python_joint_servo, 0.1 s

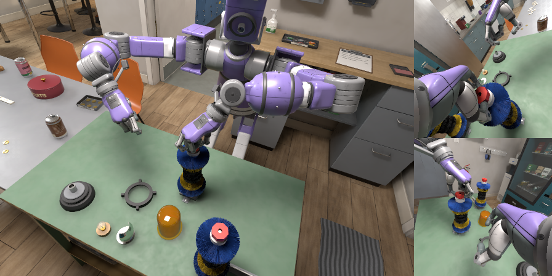R joints 123 64 -83 96 121 -68 -7, 500 -194 257, -28 28 -92, 71 71 0, 30, tips 16 16 107, 16 78 108, 6 44 75, -10 40 66. L joints 143 36 -103 112 84 -55 43, 500 6 245, 0 0 -100, -77 64 1, 19, tips 16 -23 107, 17 -70 108, 6 -45 63, -10 -42 57. Torso joints 398. Base. Camera 948 197 776, -68 -23 -70, -39 92 8
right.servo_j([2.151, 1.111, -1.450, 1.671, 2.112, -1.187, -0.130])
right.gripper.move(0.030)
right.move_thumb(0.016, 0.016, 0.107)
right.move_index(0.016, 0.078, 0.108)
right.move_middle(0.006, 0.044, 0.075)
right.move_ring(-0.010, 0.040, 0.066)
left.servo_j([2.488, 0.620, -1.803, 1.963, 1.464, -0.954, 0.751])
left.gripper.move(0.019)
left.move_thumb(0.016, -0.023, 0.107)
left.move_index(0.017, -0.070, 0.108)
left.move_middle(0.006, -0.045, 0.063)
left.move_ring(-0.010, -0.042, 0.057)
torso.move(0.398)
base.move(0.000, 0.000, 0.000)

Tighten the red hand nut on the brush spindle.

right.servo_j([2.151, 1.113, -1.449, 1.672, 2.113, -1.188, -0.131])
right.move_thumb(0.016, 0.017, 0.106)
left.servo_j([2.384, 0.643, -1.706, 1.835, 1.762, -0.922, 0.100])
left.gripper.move(0.004)
left.move_thumb(0.017, -0.035, 0.102)
left.move_index(0.019, -0.057, 0.102)
left.move_middle(0.006, -0.045, 0.062)
left.move_ring(-0.010, -0.044, 0.056)
